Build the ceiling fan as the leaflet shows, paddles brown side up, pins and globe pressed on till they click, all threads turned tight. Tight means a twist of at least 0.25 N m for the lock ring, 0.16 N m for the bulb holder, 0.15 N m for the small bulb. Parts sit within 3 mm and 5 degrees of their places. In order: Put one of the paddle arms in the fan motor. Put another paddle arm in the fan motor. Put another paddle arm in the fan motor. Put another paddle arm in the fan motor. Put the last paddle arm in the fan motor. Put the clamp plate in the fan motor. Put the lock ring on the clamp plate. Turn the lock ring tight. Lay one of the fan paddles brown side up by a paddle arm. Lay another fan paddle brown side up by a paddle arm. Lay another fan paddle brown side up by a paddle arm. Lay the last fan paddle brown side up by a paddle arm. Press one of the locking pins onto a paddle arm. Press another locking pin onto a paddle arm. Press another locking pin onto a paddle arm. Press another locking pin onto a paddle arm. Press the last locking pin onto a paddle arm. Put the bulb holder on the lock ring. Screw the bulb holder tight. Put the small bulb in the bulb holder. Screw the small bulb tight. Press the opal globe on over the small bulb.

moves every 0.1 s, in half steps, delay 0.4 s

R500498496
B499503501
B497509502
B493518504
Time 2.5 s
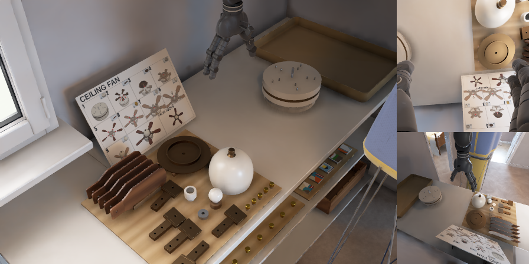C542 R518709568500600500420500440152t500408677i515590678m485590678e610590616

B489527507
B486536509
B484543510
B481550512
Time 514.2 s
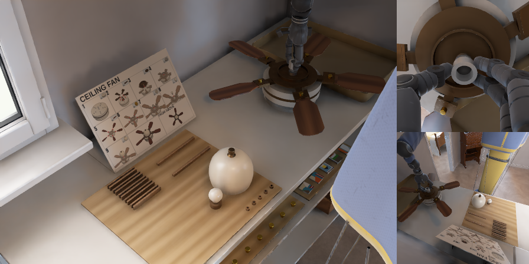C542 R585759640501600501499499600031t500473677i515526678m485526678e676646588

Rt500499500
R500496496500496500500
R500494496500470500500t500499500
R500494496502440500500
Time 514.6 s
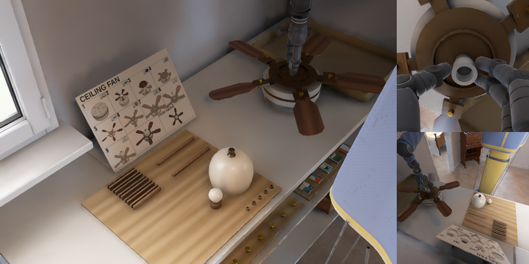C542 R585759640501600501507499600038t500469677i515530678m485529678e675644588

R500494498502422500500
R502496498500410500500e492478505
R504496498500406500500
R502496498500406500500
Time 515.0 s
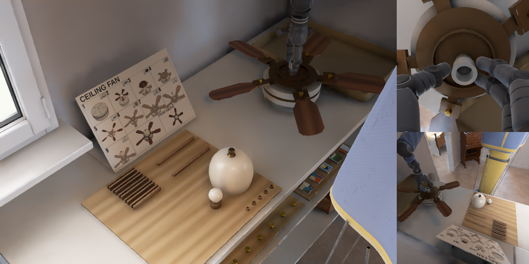C542 R585759640501600501498499600039t500469677i515530678m485530678e676643589

R502496498500406500500
R500496498500404500500e490480503
R500496498500404500500
R500496498500406500500
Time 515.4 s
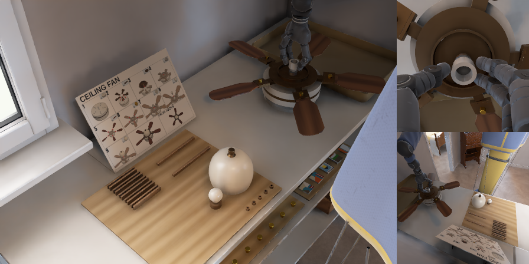C542 R585758640500600502437499578040t500468677i515530678m485530678e676639589

R500496500502406500500e488480503
R498496498500404500500
R498494498500404500500
R498496498500400502500e482476504
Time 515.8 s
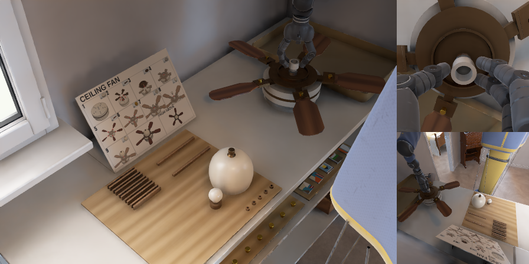C542 R586758640499600501401499517040t500468677i515530678m485530678e675634590

R500496498500400500500
R500496498502402500500
R498496498500400500500
R498496496500402500500e472478502
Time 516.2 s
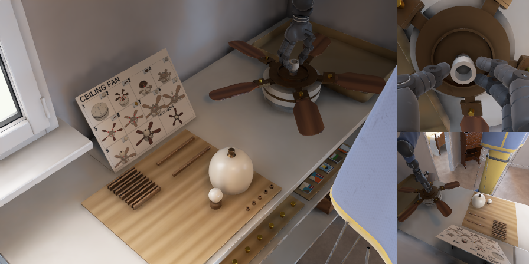C542 R586758640499600500411499455040t500468677i515530678m485530678e674629590

R496494496500402500500
R498496496500400500500e468472503
R500496496502398502500
R498496496500396502500
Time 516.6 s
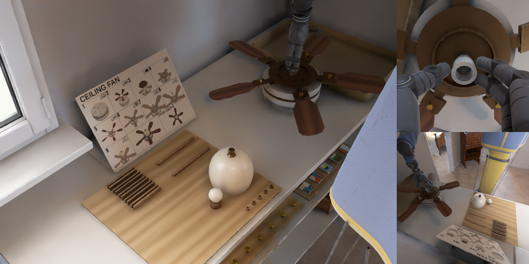C542 R585759641499600499475498403040t500468677i515530678m485530678e670623591

R500498496500396500500e462472499
R498496496500396500500
R497496494502396500500
R500496496502396500500
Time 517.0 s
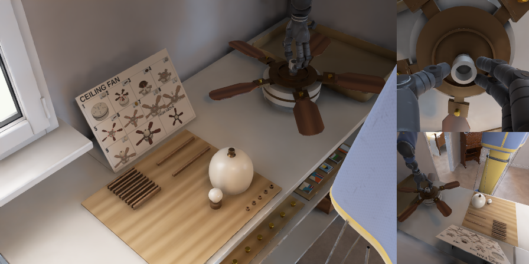C542 R585758640500600498540498409040t500468677i515530678m485530678e665616591

R501496494500396500500e464472497
R499496494500394500500
R499498494500396500500
R502498496500402500500
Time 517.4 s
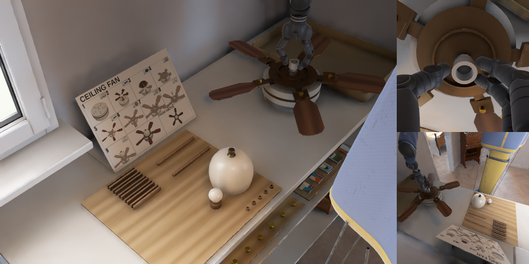C542 R585758640501600499597499474040t500468677i515530678m485530678e659608591

R502496496500414502500t500506500i500495500m500495500e490498499
R502496496500432502500e516524505
R502498496500456500500t500506500i500495500m500495500e516530505
R500496498500480500500t500501500i500499500m500499500
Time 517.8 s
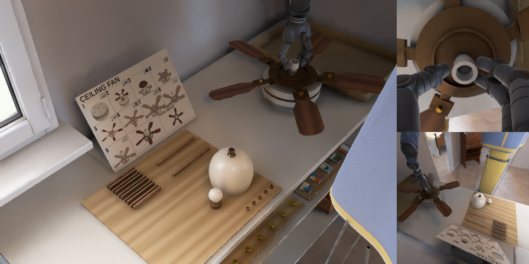C542 R585759640502600500586498551040t500468677i515530678m485530678e652600590

Rt500504498i500497499m500498499
R498496496t500507497i500495498m500496498
Rt500506498i500496499m500497499
R500496498500514500500t500506498i500495498m500496499e504522504
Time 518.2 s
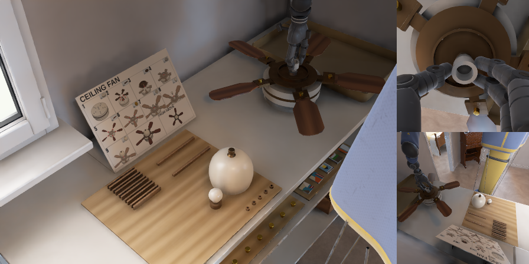C542 R585759640501600501549499587032t500472677i515528678m485526678e653600590

R500496498500542500500i500495499e519540506
R498496498500570500500
R498496498500590500500
R498496498500600500500t500507498i500494499m500495499
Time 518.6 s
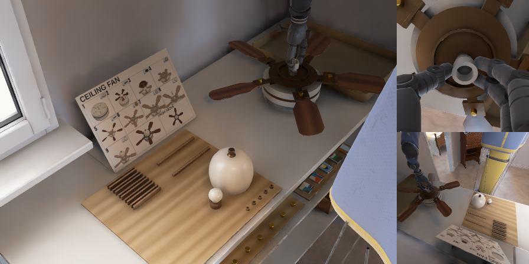C542 R585759640502600500547499588031t500473676i515527678m485526678e653600590

R498496498500604500500t500508498m500494499
R500496498500604498500i500494498
R500496500500604498500e510536503
R500496498500604500500
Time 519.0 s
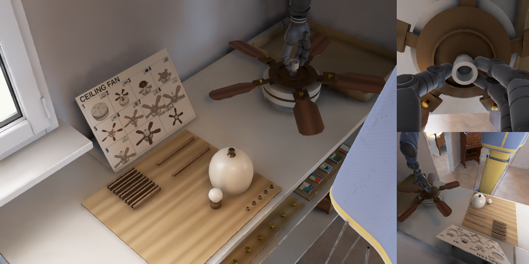C542 R585759640502600500577499564031t500473676i515527678m485526678e659608591

R500496498500602500500
R502496498500600500500
R502496498500598500500
R502496498500598500500e508530501
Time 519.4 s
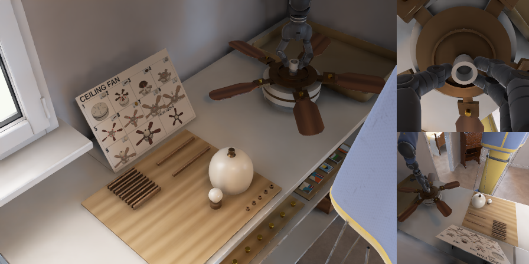C542 R585759640501600498598498481030t500473677i515526678m485525678e663616591

R502496496500600498500
R502496496500600498500
R502496496500600500500
R502496496500600500500
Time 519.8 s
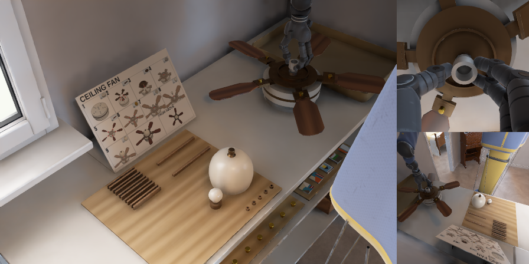C542 R585759641499600498557499418030t500473677i515526678m485525678e669623591

R502496496500598500500e506528497
R501496494500598500500
R499496494500596500500
R499496494498594500500
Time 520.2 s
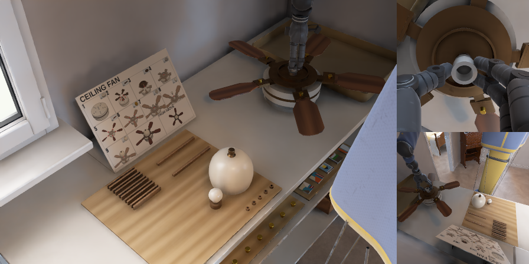C542 R585759641498600499485499401030t500473677i515526678m485525678e673629590

R499496494498594500500e496526498
R499496494500594500500
R499496492500594500500
R499496494500596500500e494524499
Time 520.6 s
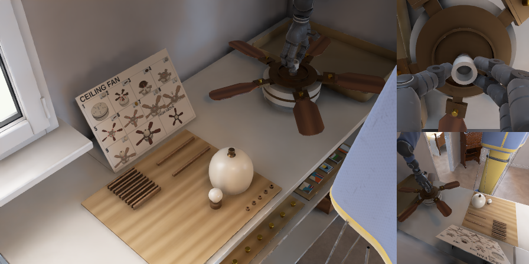C542 R586759641498600500428499430030t500473677i515526678m485525678e676635590

R497496494500596500500
R497496494500594500500
R495496494498594500500
R495496494500596500500e486522499
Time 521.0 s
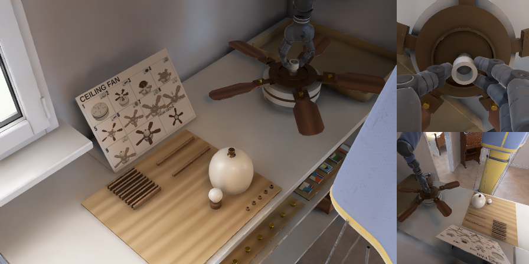C542 R586759640498600501400498504030t500473677i515526678m485525678e678640589

R495496494500594500500
R496496496500594500500
R496496496500584500500t500504499i500497499m500497499e486504501
R496496496500566500500t500501500i500501500m500500501e484482505
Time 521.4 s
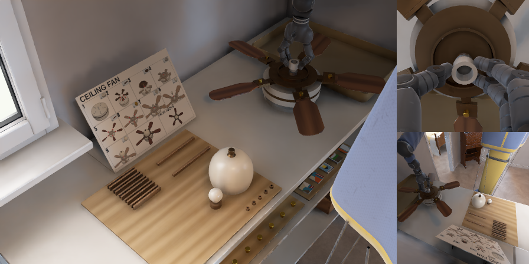C542 R586759640500600502422498562030t500473677i515526678m485525678e677645588

R498496496500542500500t500498500i500502500m500502500e486480505
R498496496500518500500t500497500i500503500m500503500
R498498496500504500500t500496500i500504500m500504500
Ri500502500m500503500
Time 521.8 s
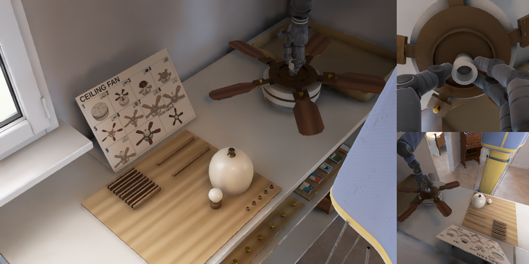C542 R586759640501600501488499599030t500473677i515526678m485525678e676647588

R500496498
hold
hold
R502496496
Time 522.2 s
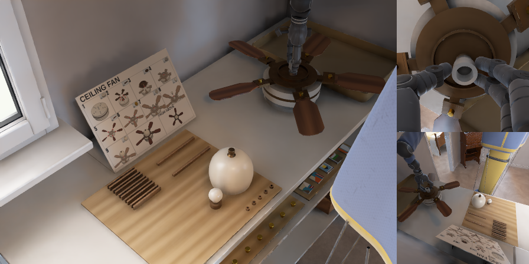C542 R585759639501600501508499600036t500470677i515529678m485529678e675644588

hold
hold
R500496498
hold
R500496496500496500500
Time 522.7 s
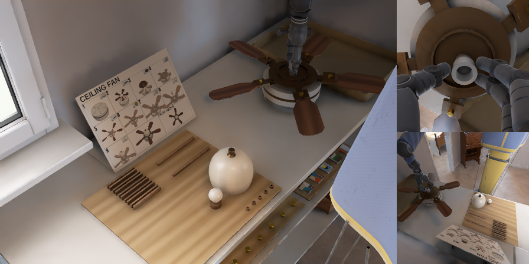C542 R585759640501600501507499600040t500468677i515530678m485530679e675644588

R500496496500470500500
R500494498500440500500
R500494498502418500500e500482502
R502494498502408502500
R502494496500404500500
R502496498500404500500e490478505
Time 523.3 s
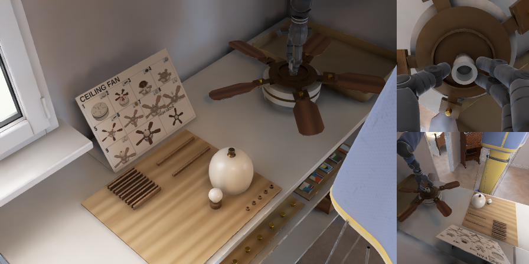C542 R585759639501600501498499600040t500468677i515530678m485530679e676644588

R500496500500404500500
R500496498500404500500
R500496498500402500500
R500496498500402500500e488480503
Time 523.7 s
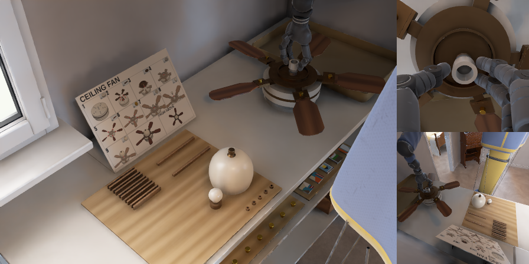C542 R586759640500600502436499577040t500468677i515530678m485531679e677640589

R502496500500402500500
R500496498500402500500
R498496498500404500500e482478502
R498496498500402500500
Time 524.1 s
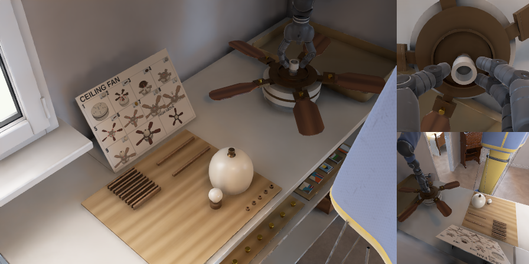C542 R586759640499600501401499514040t500468677i515530678m485531679e676635590

R498494498502402500500
R498496498502404502500e480476504
R498496498500404502500
R498496498500402500500
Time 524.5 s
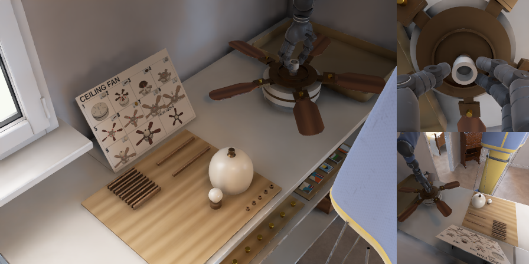C542 R586759640498600500418499443040t500468677i515530678m485531679e674629590

R498498496500400500500e468476503
R498496496500400500500t500503499i500499500m500497499
R500496496502414500500t500506499i500495500m500494499e482490502
R498498496502436500500t500506500e492510503
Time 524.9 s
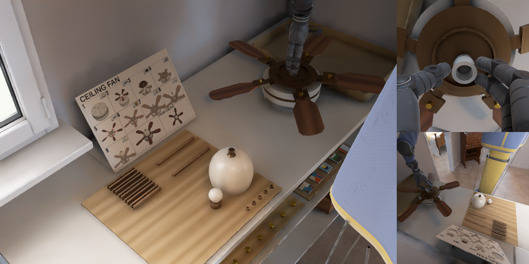C542 R585758641498600499478498403040t500468677i515530678m485531679e670623591

R500498496500462500500t500501500i500495500m500495500
Rt500499500i500499500m500501500
R500498496500498500500t500505498i500498499m500498499
Rt500510497i500495498m500495498
